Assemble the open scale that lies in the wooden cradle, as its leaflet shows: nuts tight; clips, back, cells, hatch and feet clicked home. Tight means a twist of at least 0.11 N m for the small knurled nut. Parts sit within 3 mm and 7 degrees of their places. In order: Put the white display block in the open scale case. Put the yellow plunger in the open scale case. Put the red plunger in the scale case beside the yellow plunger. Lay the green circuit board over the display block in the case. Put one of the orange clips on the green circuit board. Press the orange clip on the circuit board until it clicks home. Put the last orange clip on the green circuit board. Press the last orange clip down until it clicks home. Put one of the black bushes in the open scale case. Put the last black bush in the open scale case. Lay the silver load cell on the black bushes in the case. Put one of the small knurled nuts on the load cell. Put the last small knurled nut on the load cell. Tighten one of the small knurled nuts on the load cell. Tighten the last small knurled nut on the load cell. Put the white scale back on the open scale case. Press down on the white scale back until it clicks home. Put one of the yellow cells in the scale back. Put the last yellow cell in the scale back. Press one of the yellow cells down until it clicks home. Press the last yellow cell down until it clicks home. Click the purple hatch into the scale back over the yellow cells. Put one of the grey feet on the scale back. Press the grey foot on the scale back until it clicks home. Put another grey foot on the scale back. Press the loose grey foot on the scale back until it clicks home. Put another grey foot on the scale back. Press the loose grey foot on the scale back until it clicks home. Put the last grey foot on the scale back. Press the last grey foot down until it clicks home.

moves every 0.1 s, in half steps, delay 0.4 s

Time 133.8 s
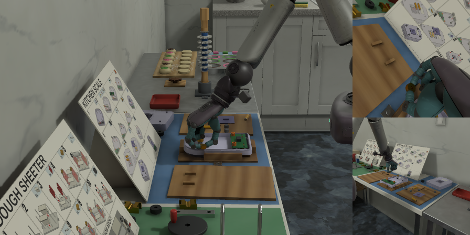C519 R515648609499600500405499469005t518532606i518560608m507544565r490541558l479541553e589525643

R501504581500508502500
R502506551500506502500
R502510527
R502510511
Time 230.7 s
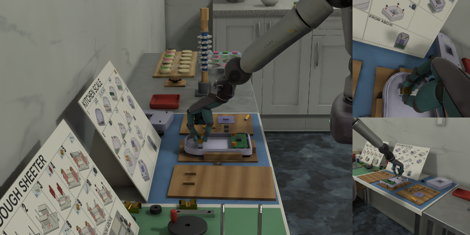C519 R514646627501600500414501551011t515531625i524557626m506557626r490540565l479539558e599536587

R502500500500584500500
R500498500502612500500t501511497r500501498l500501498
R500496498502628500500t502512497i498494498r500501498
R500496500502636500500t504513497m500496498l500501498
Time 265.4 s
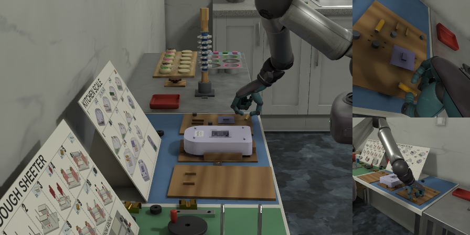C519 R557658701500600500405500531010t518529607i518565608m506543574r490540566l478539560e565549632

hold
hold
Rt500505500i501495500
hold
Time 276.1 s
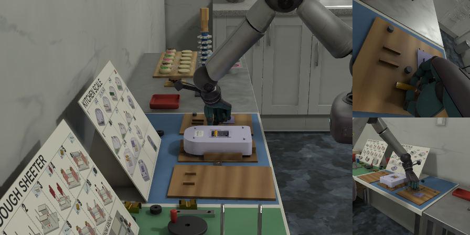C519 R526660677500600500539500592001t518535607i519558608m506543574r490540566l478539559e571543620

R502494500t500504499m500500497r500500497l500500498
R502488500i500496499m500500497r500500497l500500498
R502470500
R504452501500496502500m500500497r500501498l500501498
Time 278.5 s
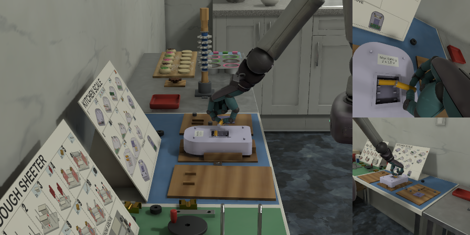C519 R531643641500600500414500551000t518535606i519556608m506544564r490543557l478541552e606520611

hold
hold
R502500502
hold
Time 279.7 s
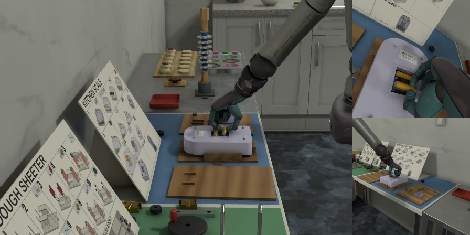C519 R532647636502600498405503530000t518535606i519556608m506544564r490543557l478541552e603527597

hold
hold
hold
hold
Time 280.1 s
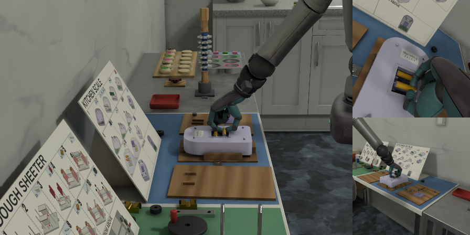C519 R532648636503600497404504528000t518535606i519556608m506544564r490543557l478541552e602527599

R504502501
hold
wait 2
Rt501503499i501496498
R502496502t500501500i500499500
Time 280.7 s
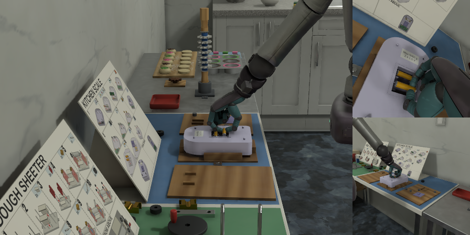C519 R532648636503600497404504528000t518535606i519556608m506544564r490543557l478541552e602527598

R502492502t500499500i500501500
R502488502t500497500i500503500
R502484500t500495499i500505499
R504484501t499485500i498517499m500499505r500499502l500499503
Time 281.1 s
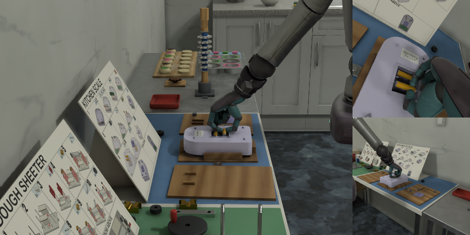C519 R532648636503600497404504528000t518535606i519556608m506544564r490543557l478541552e602528598

R511486498500494498500t496480507i496523506m500500506r500497504l500499504
R517488495499490496500t497484506m500500506r500498506l500499502
R524488492501484496500m500500505l500500502e521482524
R526488488501482494500t499497501m500500504r500501503l500500503e525480522
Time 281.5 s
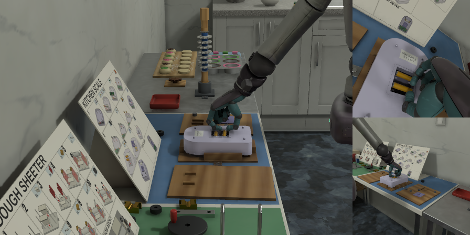C519 R532646636503600497404504527007t518530606i519561608m506544564r490543557l478541552e603526600

R530488487501480494500m500500503r500500502e527482521
R531488485501480494500t500499500r500500502
R529488486499482494500t501500500l501500501
R524490490499484494500l501499501
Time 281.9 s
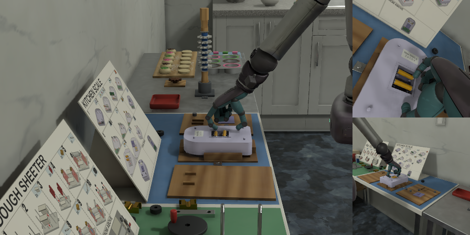C519 R535644635505600498403506522036t515512612i515582614m506544572r490540563l478540556e606522605

R517492495
R510496500500494498500
hold
hold
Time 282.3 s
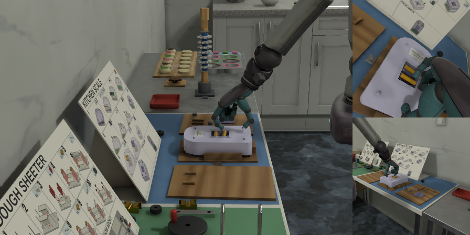C519 R539642633509600499401509511036t515511612i515582614m506544574r490540566l478540559e610520608

hold
R502510500
R502520500500500502500
R502522500
R502520500
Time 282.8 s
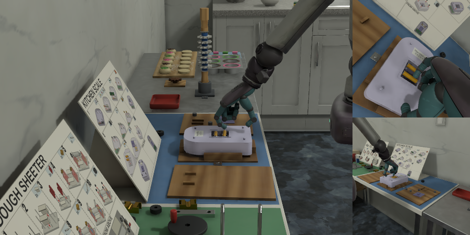C519 R541642632511599499401511507036t515512612i515582614m506544574r490540566l479539559e612519609

R502518502
R502518500i500501500
R502522500
R504526501i500504501
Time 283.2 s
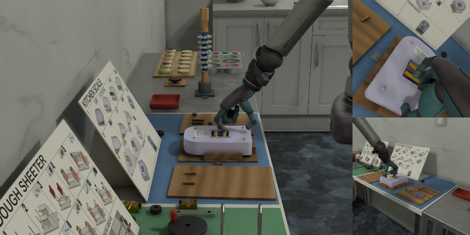C519 R541644632510599499401510507036t515512612i515582614m506544574r490540566l479539559e610519609

R502526500
R502532500i500505502
Ri500506503
R502528500
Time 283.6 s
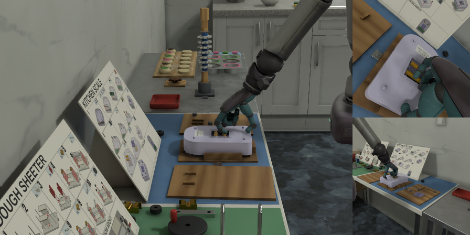C519 R541647632509600499401509507035t515512612i515579612m506544574r490540566l479539559e607521607

R502512500t500500503i500507504
R502496500501498496500i500508504
R502482500i500508504
R496472501t499500503i500509504
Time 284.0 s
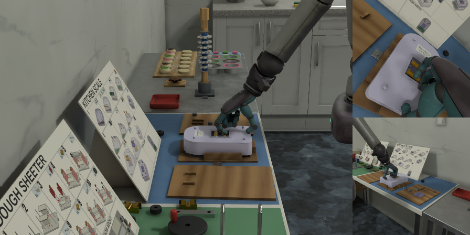C519 R541647632508600499401508507035t515511610i515579611m506544574r490540566l479539559e606522605

R473474502t499500500
R455484505t500500499i500501500
R459498504i500495498
R475506504
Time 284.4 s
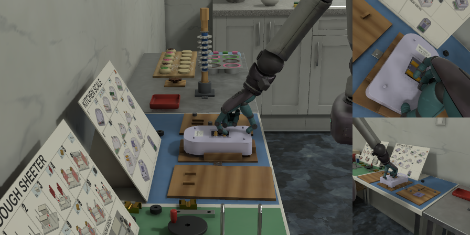C519 R541646632510600499401510507036t515511613i515581614m506544574r490540566l479539559e608520609

R491510503i500496498
R500512502
R502514500
R502518500
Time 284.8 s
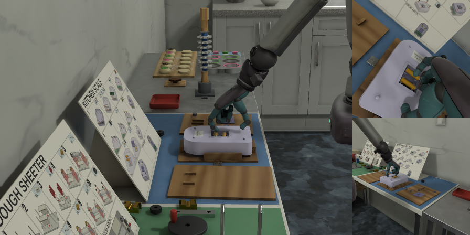C519 R535644632510599499401510507038t515511613i515586615m506544574r490540566l479539559e607520610

R504522501
R504524501i500503502
R504526501i499504502
R504532501
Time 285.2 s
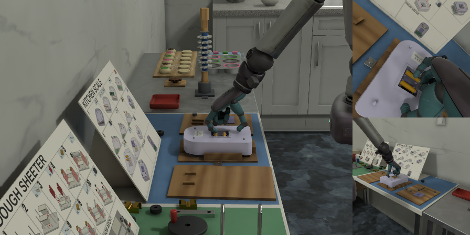C519 R534646633510599499401510507036t515511613i515581612m506544574r490540566l479539559e604522609

Ri499505503
R504528501
R504514501t500501502i499506504
R504496501i499506505
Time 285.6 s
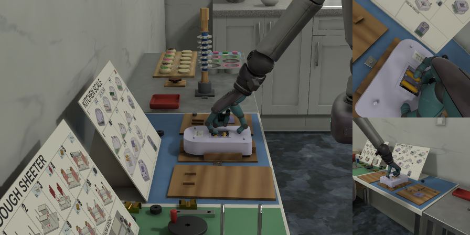C519 R534647633509600499401509507036t515511612i515580611m506544574r490540566l479539559e602522609

R504482501i499507505
R504472501t500501501
R502466502i500507502
R502466502t500500499i500501499
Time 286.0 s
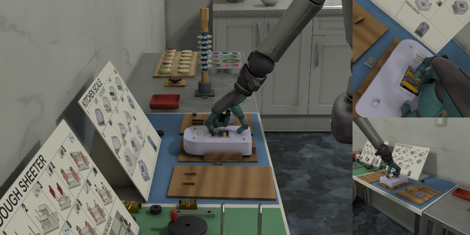C519 R534647633508600499401508507036t515511611i515580611m506544574r490540566l479539559e602523609

Ri501496498
Ri501496498
R502496502
Ri500499499
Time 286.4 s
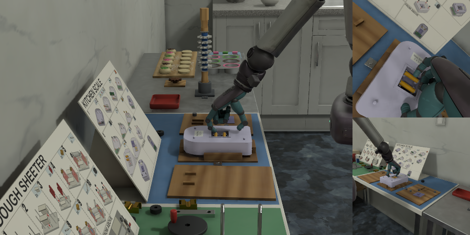C519 R534644633510600499401510507038t515512613i514587616m506544574r490540566l479539559e606520611

hold
hold
R504498515500490500500t502511494i502488494
R503498531500478500500t502512494
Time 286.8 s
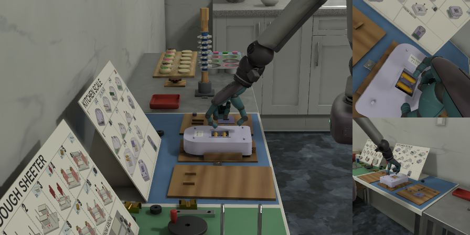C519 R534641633510599499401510507037t515511612i515583614m506544574r490540566l479539559e609519611

R505498558500460502500i501490496
R505498580500444502500t501508499i500494499
R507498598500428502500i501495500
R507500606500420502500t499498500i500497499m500500499
R508500613502416502500t500499500i500498500m499500500
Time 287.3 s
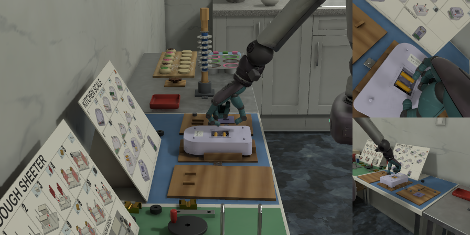C519 R535641634510599500401510502023t516520608i517573609m506544574r490540566l479539559e608519613

R510500615502416500500t500501500
R512498617500416500500t501504500m500500501
R512498617500414500500t501505498i501495498m500500499r500500499
R512500615500414500500t500501500i500499500m501500500r500500501
